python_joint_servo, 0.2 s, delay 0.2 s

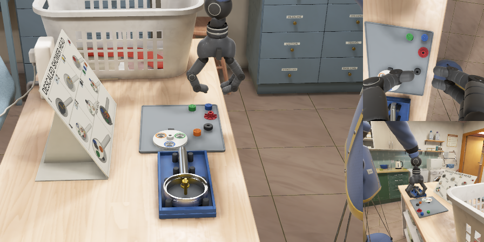R joints 143 39 -143 135 -54 18 -27, 556 -255 114, 1 0 -100, -94 -34 -1, 38, tips 0 -31 159, 15 30 160, -15 29 160. Torso joints 610. Base. Camera 292 1280 881, 20 -85 -49, -97 -23 0
arm.servo_j([2.496, 0.681, -2.493, 2.355, -0.942, 0.308, -0.469])
arm.gripper.move(0.038)
arm.move_thumb(0.000, -0.031, 0.159)
arm.move_index(0.015, 0.030, 0.160)
arm.move_middle(-0.015, 0.029, 0.160)
torso.move(0.610)
base.move(0.000, 0.000, 0.000)

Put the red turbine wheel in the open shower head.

arm.servo_j([2.398, 0.752, -2.429, 2.341, -1.027, 0.248, -0.512])
arm.move_index(0.015, 0.029, 0.160)
arm.move_middle(-0.015, 0.030, 0.160)
base.move(0.000, 0.000, -0.001)
